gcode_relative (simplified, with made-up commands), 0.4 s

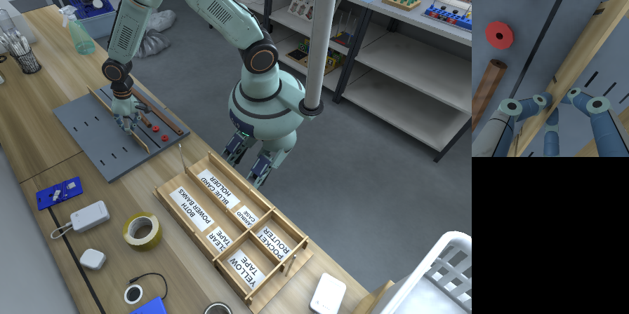R 410 -211 54, 15 0 -99, 99 3 15, 10, tips 0 -5 146, 13 10 148, -14 10 148. Base. Camera 604 620 810, -41 -47 -78, -75 66 0

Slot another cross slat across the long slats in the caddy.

G91 G1 X-0.1 Y0.0 Z8.9 A0.0 B0.0 C0.0 S0.0
M100 (thumb) 0.0 0.3 -1.1
M100 (index) -0.2 -2.0 -1.0
M100 (middle) 0.0 -2.1 -1.1
